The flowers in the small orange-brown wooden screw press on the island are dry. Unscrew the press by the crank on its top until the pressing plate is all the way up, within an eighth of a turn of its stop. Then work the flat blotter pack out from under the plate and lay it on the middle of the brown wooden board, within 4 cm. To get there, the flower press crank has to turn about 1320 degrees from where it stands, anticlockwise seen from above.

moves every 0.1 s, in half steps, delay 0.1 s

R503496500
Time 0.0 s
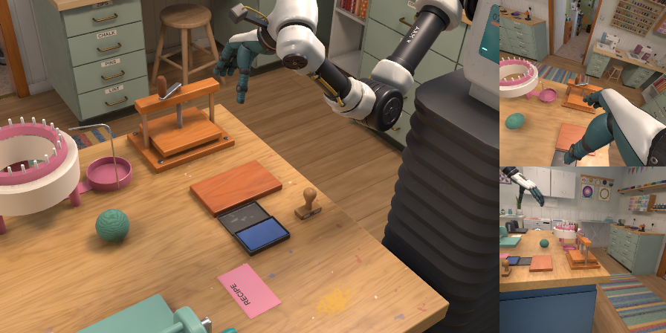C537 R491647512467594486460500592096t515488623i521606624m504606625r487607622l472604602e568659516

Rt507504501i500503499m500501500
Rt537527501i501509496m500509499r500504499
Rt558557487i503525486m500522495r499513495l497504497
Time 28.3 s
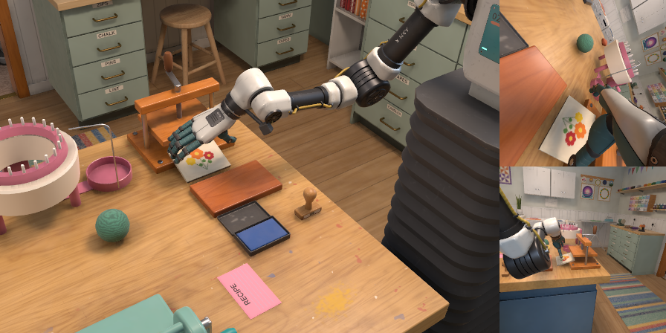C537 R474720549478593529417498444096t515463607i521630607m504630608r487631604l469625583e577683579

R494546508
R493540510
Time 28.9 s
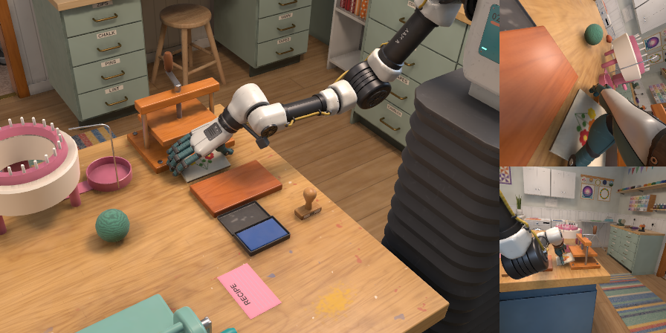C537 R472730552478593530418498443096t516463607i521630607m504630608r487631604l469625583e577683578

Rt500505504i500492506m500493506r500493506l502495506
Rt500512509i500487510m500488510r500488510l503491510
Ri500488510m500488510r500488510
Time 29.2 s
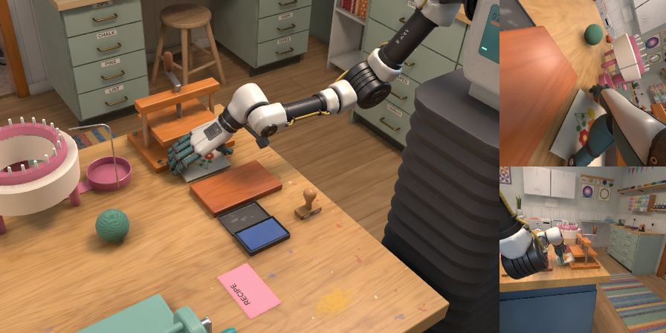C537 R472730552478593530418498443096t516466609i521626610m504627612r487628607l470622587e577683578

Rt500509506i500489508m500487508r500488509l501490509
Rt500499501i500501499m500490506r500487508l500489509
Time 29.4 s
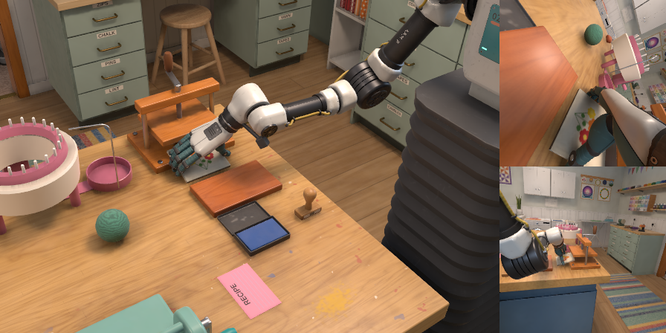C537 R472730552478593530418498443096t515471613i521620615m504620617r487621613l472617592e577683578

Rt500498498i500498500m500500499r500498501l500496503
Rt500503500i500498500r500499500
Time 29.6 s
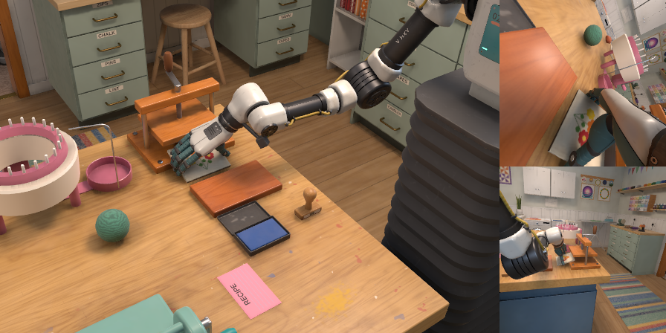C537 R472730551477593529418498443096t516470613i521618617m504615621r487615618l472610599e577683578

Rt499507503i500496502m500503497r500502498
Rt500504502m500499500r500498501l500501500
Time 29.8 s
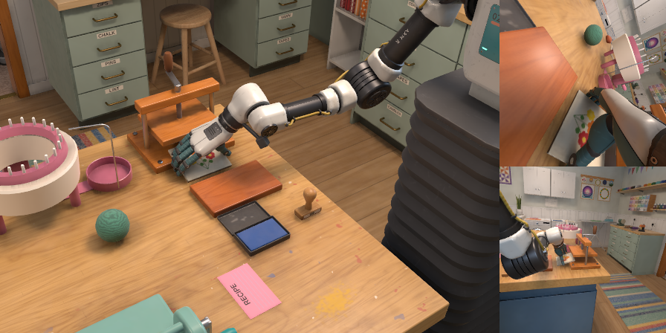C537 R472730552478593530418498443096t516470612i521617617m504618618r487616617l472610598e577683578

R501498498t499502501l500499501
R501498498500500500500t499503501i500494503m500496502r500496501l500497502
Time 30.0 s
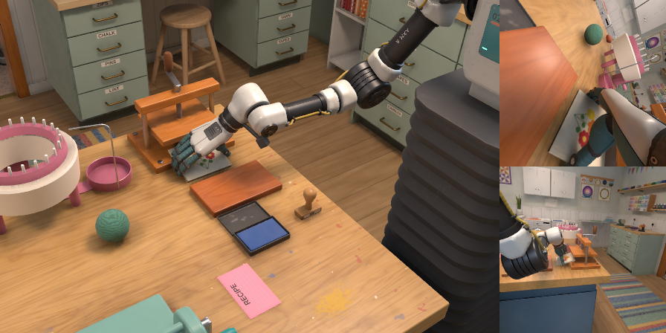C537 R472730552478593530418498443096t516472614i521617617m504618618r487617616l472611597e577683578

R501498498t500503502i500493504m500495502r500495502l500497502
Rt500503502i500492504
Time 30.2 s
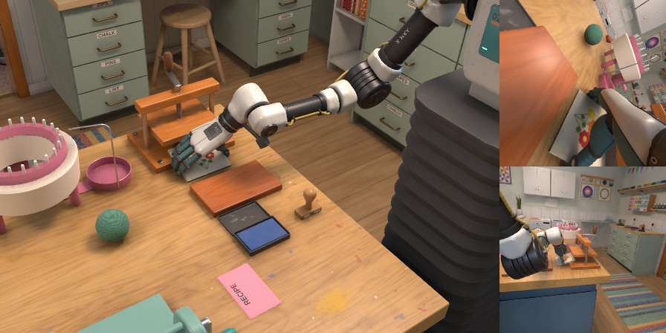C537 R472730552478593530418498443096t516474615i521617617m504617619r487616616l472608599e577683578

Rr501496502
R505494494498500499500r501495502
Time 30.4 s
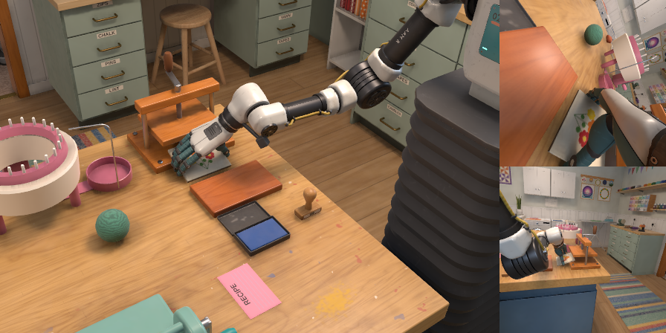C537 R472730552478593530418498443096t516474615i521617617m504617619r487616617l472608599e577683578

R509484484495500496500
R518468473490500493500t498501500r500494502
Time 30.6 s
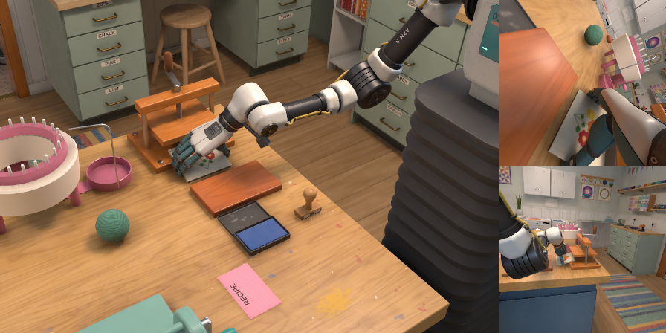C537 R473730551478593529418499443096t517474616i521617617m504617619r487616617l472608600e577683578

R524454465486500489500
R534442455481502488500
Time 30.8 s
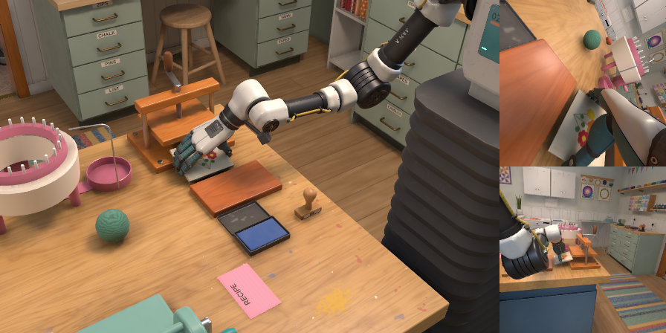C537 R475725547482595524418499443096t517474615i521617618m504616619r487615617l472608600e577683578

R545434444484502488500t496501500r501495502
R561442435484500488500
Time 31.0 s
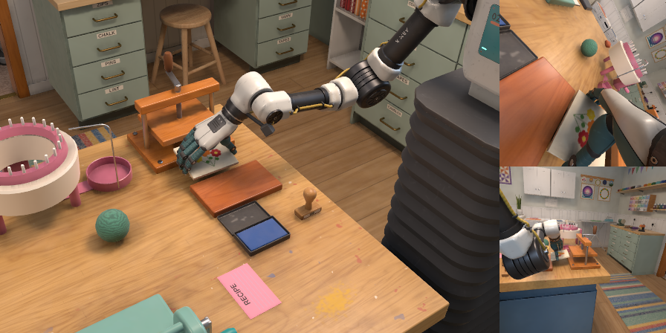C537 R480719542486597518417499444096t517474615i521617618m504616619r487615617l472608600e578684578

R572456434481498486500
R577482437479496484500
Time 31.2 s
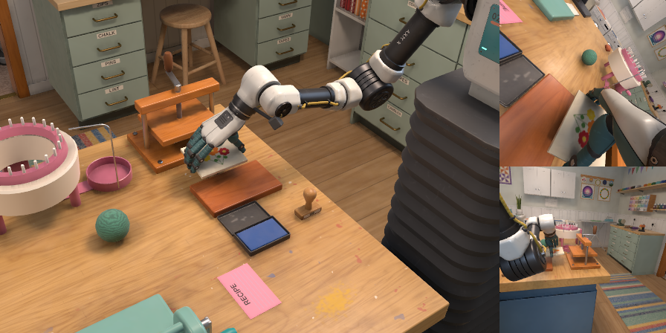C537 R487715534491599512418499443096t516473615i521616618m504616620r487615617l472608600e581685577

R570510447482496487500
R553528460489500492500
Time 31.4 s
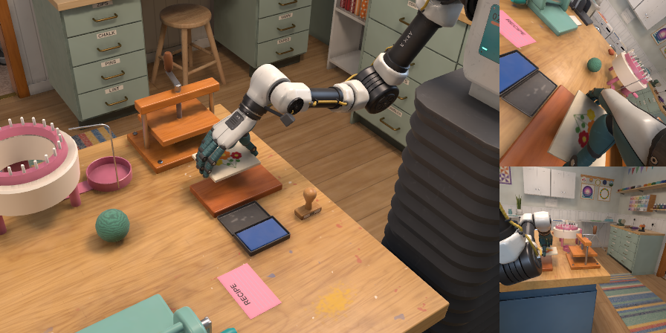C537 R494715529495600505418499442096t516473615i521616618m504616620r487615617l472608600e584687576

R531530476497502500500
R511520488502504504500
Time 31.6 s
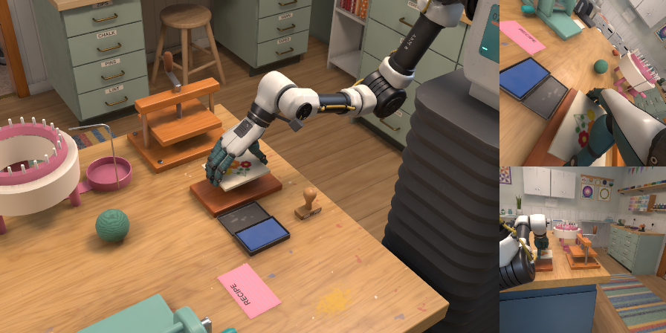C537 R497718526496600503418499443096t516473615i521616618m504616620r487615617l472608600e587688574

R504510495
R501500498
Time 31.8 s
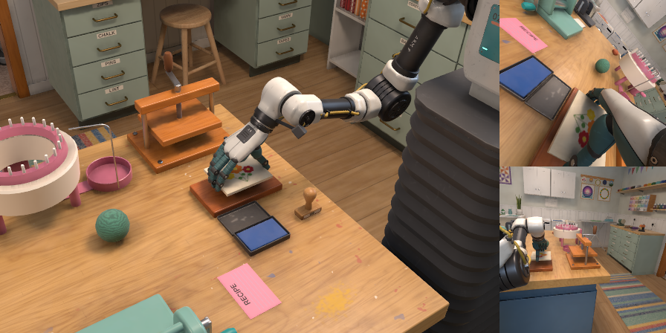C537 R498720526495600504417498444096t516473615i521616618m504616620r487615617l472608600e589689572

Rt499501501r500494502
hold
R501500498
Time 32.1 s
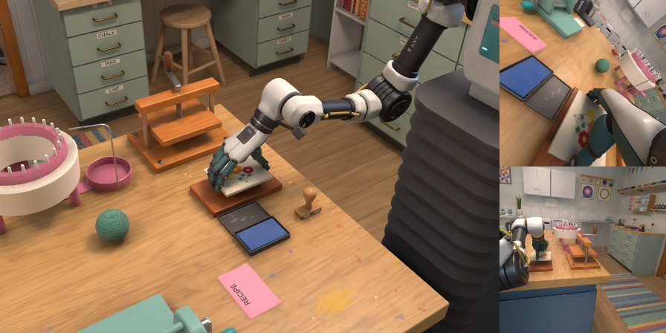C537 R498720526495600504417498444096t516473615i521616618m504616620r487615617l472608600e590689572

R501512498
R501524498503498500500
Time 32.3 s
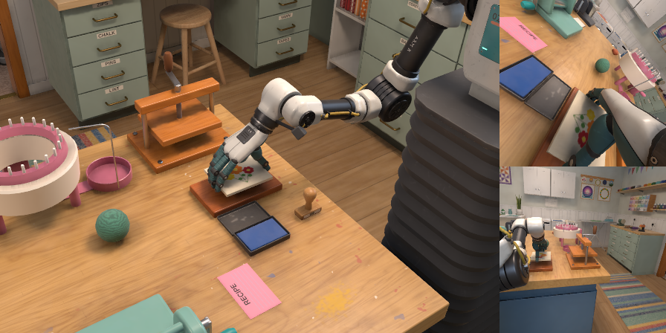C537 R498721526495600504417498444096t517473615i521616618m504616620r487615617l472608600e590689572

R501528498
R501524498
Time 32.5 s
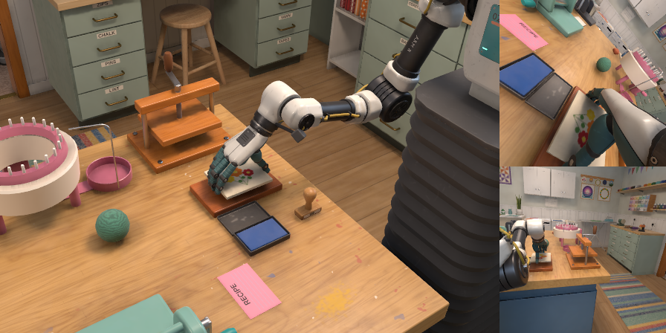C537 R498724526495600505418499443096t517473615i521616618m504616620r487615617l472608600e590689571

Rt497502500r501495502
R503504500
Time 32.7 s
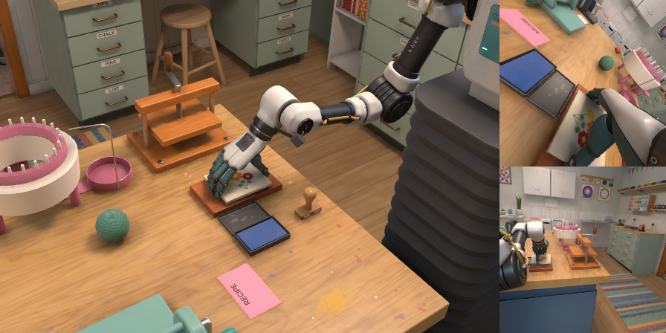C537 R498726526495600505418499443096t517473615i521616618m504616620r487615617l472608600e590689571

hold
R503500500500500500500
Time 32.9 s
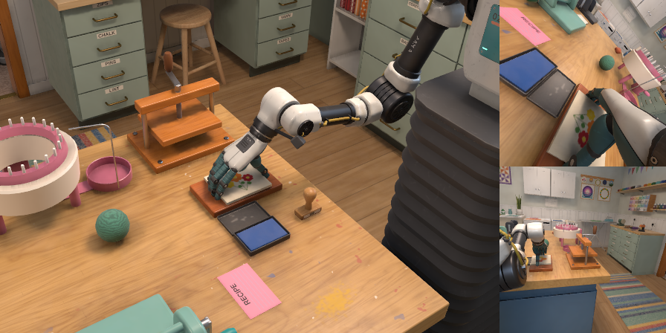C537 R498727526495600505418499443096t516473614i521616618m504616620r487615617l472608600e591689571

hold
hold
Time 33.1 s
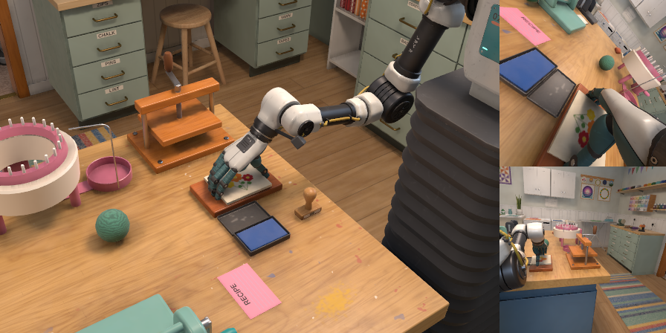C537 R498727526494600505418498443096t516473614i521616618m504616619r487615617l472608600e591689571

Rt499501500i500497501m500498500r500497501
R500500497501502498500t500499500i500501500m500501500r500501500
